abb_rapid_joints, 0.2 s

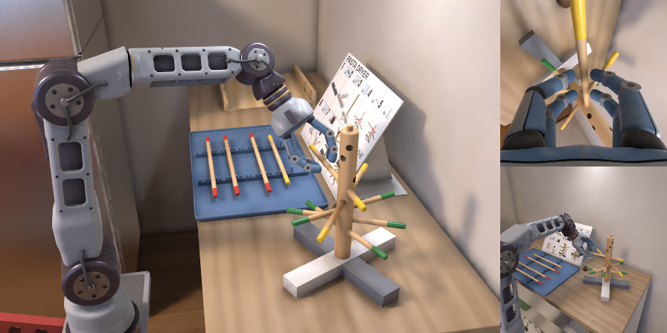R joints -10 -1 97 -31 59 24, 830 -17 202, 52 -36 -77, 84 5 54, 20, tips 18 -18 147, 18 18 147, -18 18 147, -18 -18 147. Torso joints 69. Camera 568 -958 722, 10 87 -48, 99 -13 -4
MoveAbsJ [-10.3,-1.4,96.9,-31.4,58.5,23.9], vmax, fine, tool0;
g_MoveTo 20.0;
Set_thumb [18.3,-18.5,146.8];
Set_index [18.4,17.6,146.6];
Set_middle [-18.4,17.7,146.8];
Set_ring [-18.4,-17.6,146.8];
Set_torso [68.7];

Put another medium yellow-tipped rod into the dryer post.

MoveAbsJ [-10.3,-1.3,96.8,-31.3,58.5,23.8], vmax, fine, tool0;
g_MoveTo 19.7;
Set_thumb [18.3,-17.6,146.8];
Set_index [18.4,18.0,146.8];
Set_middle [-18.4,17.6,147.0];
Set_ring [-18.4,-18.5,147.2];
